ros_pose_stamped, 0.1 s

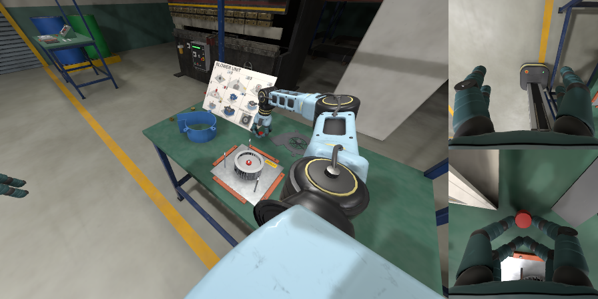R 371 -650 29, 0 0 -100, -98 -20 0, 21, tips 19 -18 130, 19 19 131, -19 6 126, -19 -6 126. L 544 173 266, 0 0 -100, 0 -100 0, 112, tips 19 66 131, 19 -66 131, -19 -66 131, -19 66 131. Base. Head -49 46. Camera 106 -62 551, 46 -52 -72, -75 -66 0
right_pose: {position: {x: 0.3709, y: -0.6495, z: 0.0293}, orientation: {x: 0.774, y: -0.634, z: -0.002, w: 0.000}}
right_gripper: {position: 0.0210}
right_thumb: {thumb_x: 0.0186, thumb_y: -0.0184, thumb_z: 0.1303}
right_index: {index_x: 0.0186, index_y: 0.0188, index_z: 0.1307}
right_middle: {middle_x: -0.0186, middle_y: 0.0055, middle_z: 0.1263}
right_ring: {ring_x: -0.0186, ring_y: -0.0061, ring_z: 0.1262}
left_pose: {position: {x: 0.5437, y: 0.1728, z: 0.2662}, orientation: {x: -1.000, y: 0.000, z: 0.001, w: 0.001}}
left_gripper: {position: 0.1117}
left_thumb: {thumb_x: 0.0186, thumb_y: 0.0661, thumb_z: 0.1310}
left_index: {index_x: 0.0186, index_y: -0.0661, index_z: 0.1310}
left_middle: {middle_x: -0.0186, middle_y: -0.0661, middle_z: 0.1310}
left_ring: {ring_x: -0.0186, ring_y: 0.0661, ring_z: 0.1310}
base: {forward: 0.0000, left: 0.0000, turn_left: 0.000}
head: {pan: -0.848, tilt: 0.800}

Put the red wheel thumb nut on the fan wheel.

right_pose: {position: {x: 0.3706, y: -0.6491, z: 0.0411}, orientation: {x: 0.803, y: -0.596, z: -0.003, w: 0.000}}
right_gripper: {position: 0.0065}
right_thumb: {thumb_x: 0.0186, thumb_y: -0.0037, thumb_z: 0.1254}
right_index: {index_x: 0.0186, index_y: -0.0034, index_z: 0.1209}
right_middle: {middle_x: -0.0186, middle_y: -0.0025, middle_z: 0.1221}
right_ring: {ring_x: -0.0186, ring_y: 0.0018, ring_z: 0.1220}
left_pose: {position: {x: 0.5438, y: 0.1725, z: 0.2663}, orientation: {x: -1.000, y: 0.000, z: 0.000, w: 0.000}}
base: {forward: 0.0001, left: 0.0000, turn_left: 0.000}
head: {pan: -0.846, tilt: 0.800}
